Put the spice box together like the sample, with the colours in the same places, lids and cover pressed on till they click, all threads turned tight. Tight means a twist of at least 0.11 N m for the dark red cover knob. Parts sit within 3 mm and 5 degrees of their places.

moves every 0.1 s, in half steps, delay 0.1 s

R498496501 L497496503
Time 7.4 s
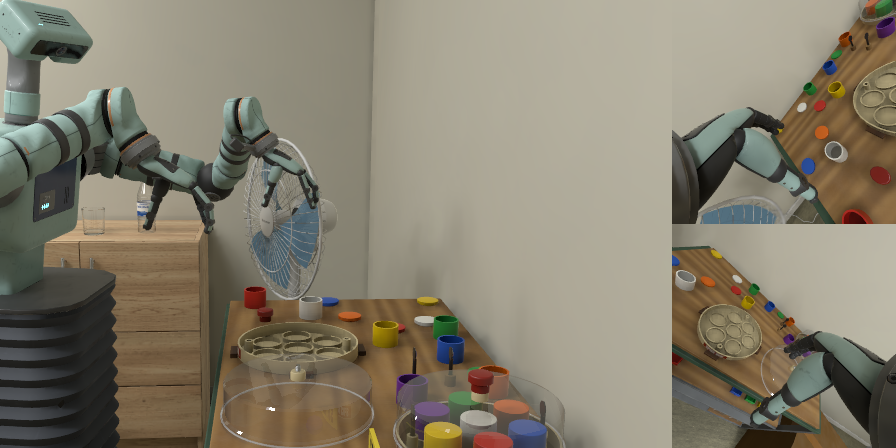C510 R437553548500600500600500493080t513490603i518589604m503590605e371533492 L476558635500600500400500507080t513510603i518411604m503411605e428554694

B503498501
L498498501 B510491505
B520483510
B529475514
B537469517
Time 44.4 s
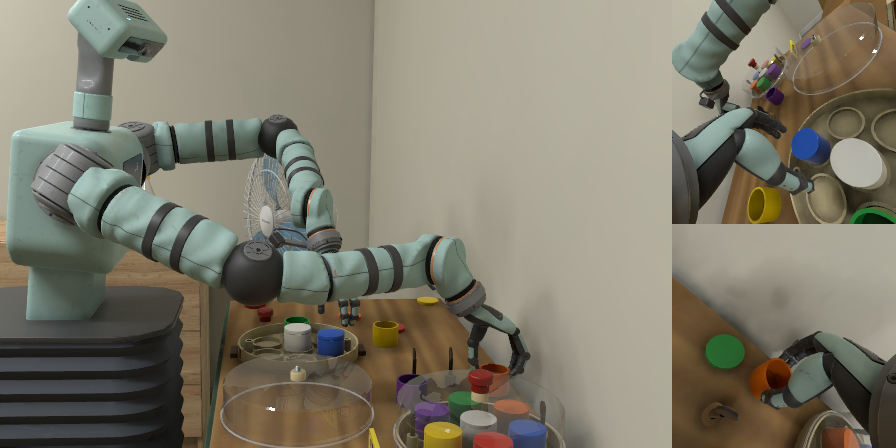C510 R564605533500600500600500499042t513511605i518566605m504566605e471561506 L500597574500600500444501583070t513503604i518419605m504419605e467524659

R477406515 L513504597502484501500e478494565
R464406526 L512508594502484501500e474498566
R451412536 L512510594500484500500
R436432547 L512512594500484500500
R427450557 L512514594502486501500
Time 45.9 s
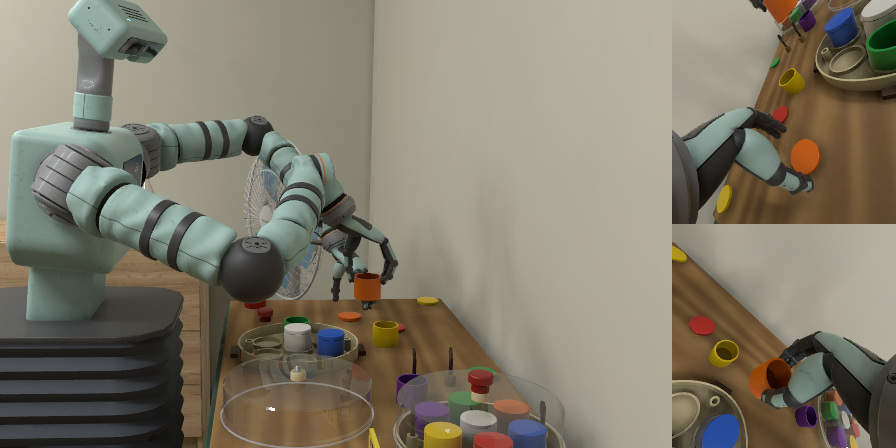C510 R510581574501600500600499500041t513512604i518566605m504565605e471561505 L509607626500600500424500565069t513502604i518419605m504419605e451527692

R438562547
R451572536
R470564519
R486548507
R494526500
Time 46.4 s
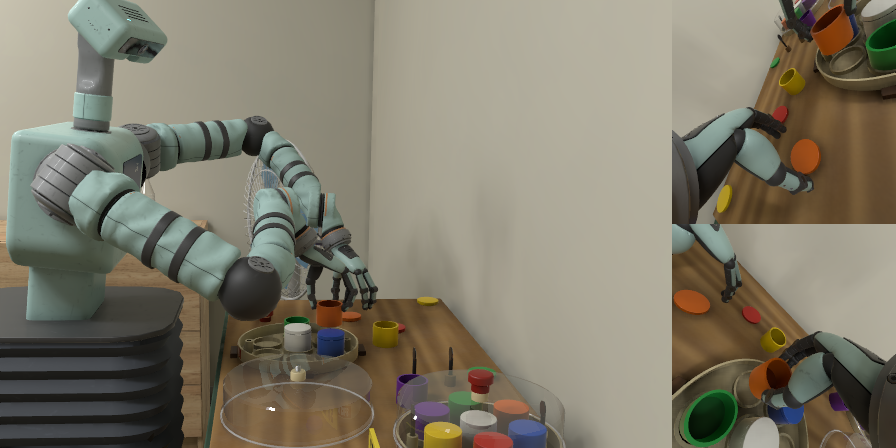C510 R498597584500600500600500500041t513512604i518566605m504565605e468570511 L509607626500600500424500565069t513502604i518419605m504419605e451527692

hold
hold
hold
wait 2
R499498498 L497496495
hold
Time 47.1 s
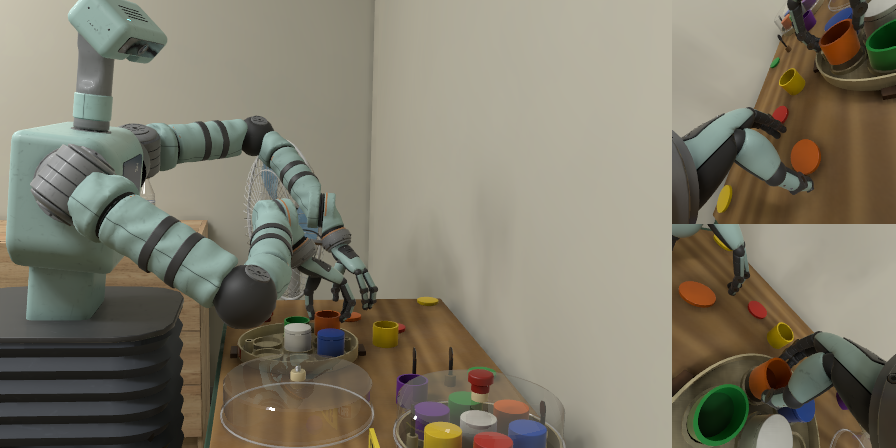C510 R497601584500600500600500500041t513512604i518566605m504565605e467572511 L509607626500600500424500565069t513502604i518419605m504419605e452527692

R499496498t502517497i498488498
hold
hold
R498506499
R499514498
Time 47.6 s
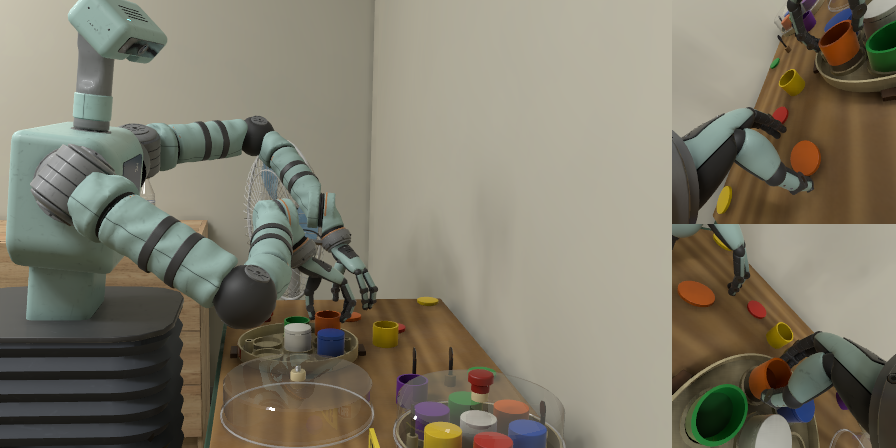C510 R497602584500600500600500500041t514512604i517566605m503565605e467572510 L509606626500600500424500565069t513502604i518419605m504419605e452527692

R499516498
R498516499
R498512499
R498508499
hold
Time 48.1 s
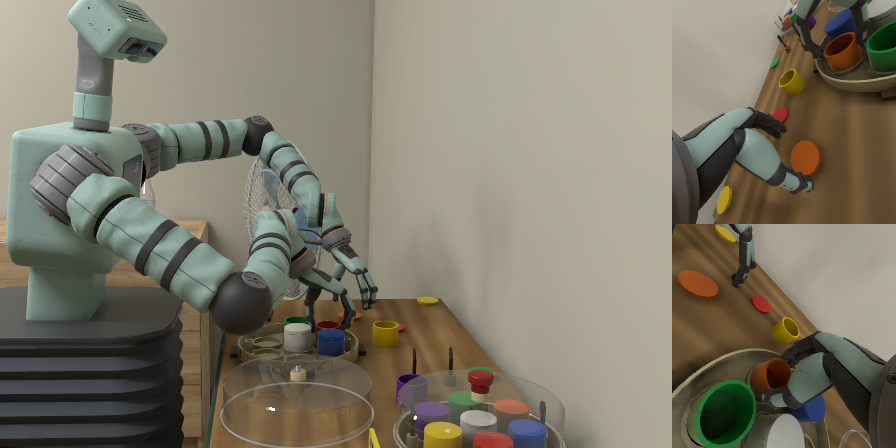C510 R498606584500600500600500500041t514512604i517566605m503565605e466574510 L509606626500600500424500565069t513502604i518419605m504419605e452527692

hold
R498500499t500513498i500491499m501496499 L497510497t500497500i500502500m500502500
Rt500504500i500497500m500498500 L497520497t500495500i500505500m500505500
Rt500499500i500501500m500501500 L499524498t500495500
Rt500499500i500501500 L498526499t500495500i500505500m500505500
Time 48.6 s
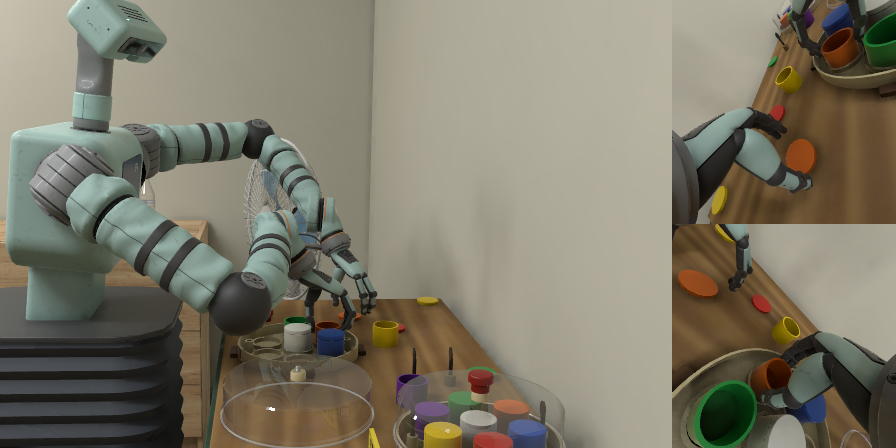C510 R498606584500600500600500500043t513510604i517566605m503566605e465574510 L509611626500600500424500565062t513498604i518423605m504423605e452530692

R496498499t500499500i500502500m500502500 L498520499t499495500i500505500m500505500
R496496499t500498500i500502500m500503500 L496512499t499495500i500505500m500505500
R498490499t500495500i500505500m500507500 L497504497t500495500i500505500m500505500
R498486499t500496500m500506500 L496502499t500495500i500505500m500505500
R498480499i501503500m500504500 Li500505500
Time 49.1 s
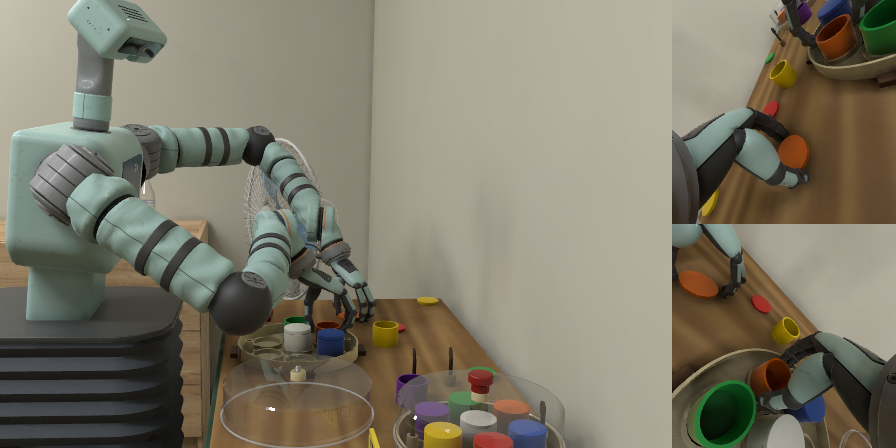C510 R497606584500600500600500500051t513507604i517570605m503571606e466574510 L509614626500600500424501565052t512493604i518430605m503427605e452532691

R499474496t499500500 Lt500495500i500505500m500505500
R506466487500496500500 Li500505500
R513458475500492500500 Lt500495500i500505500m500505500
R527458447500484500500 Lt501500500i500500499m500505500
R537464423500476500500 L496498499t500496500i500502500m500501500
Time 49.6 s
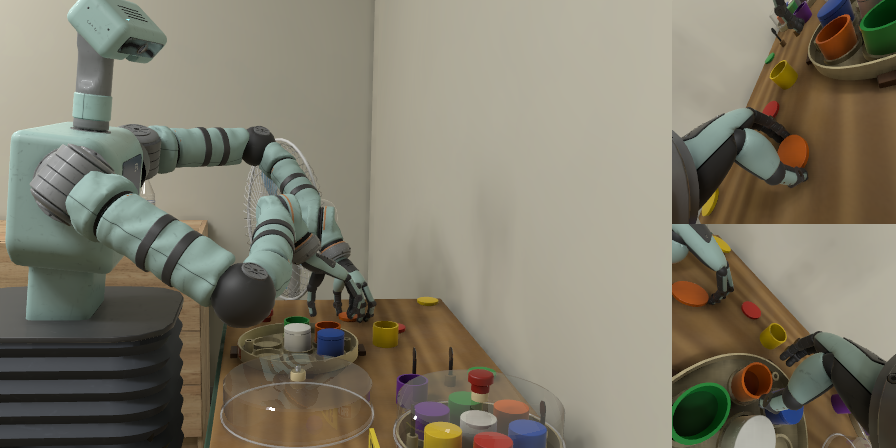C510 R500597579500600500600500505054t513506604i518572605m503573605e467570507 L509614626500600499424501565047t512491605i518434606m503428605e453532691

R544472414500472500500 L495482495t501491499i500506499m500502499e503482495
R544478413500468500500 L493462486t501486498i500510499m500503499
R544482413500466500500 L487448463502504501500m500503500
R544486414501464498500 L481446439502510501500t501487499i499512499m500504500
R541492416501464498500 L476454419500512500500i499512498
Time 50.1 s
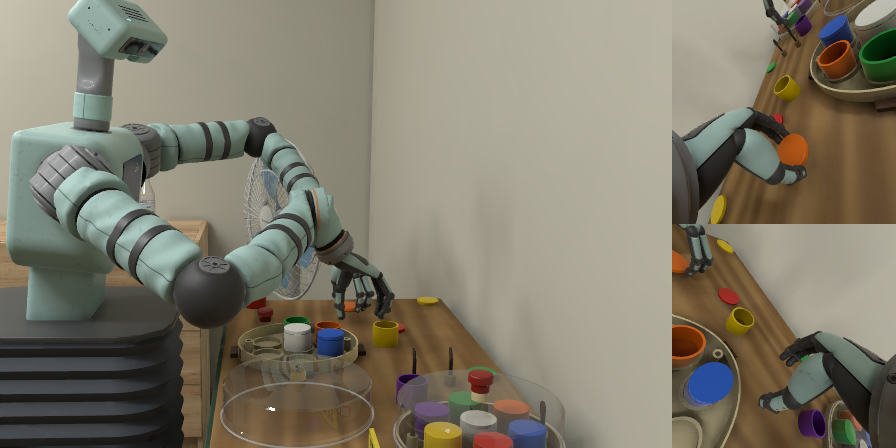C510 R514591553500600500593500537054t513506604i518572605m503573605e457562480 L507604618500600501426500568042t512488604i518433605m503432605e454526688

R544494414498466499500 L473464408500514500500i499513498
R546498413498466499500e474494472 L474472406500514500500t501487498
R546504413501466498500 L474476406498514499500
R543518418501470498500 L474482410498512499500
R536528427498474499500 L476490419500510500500e527500437
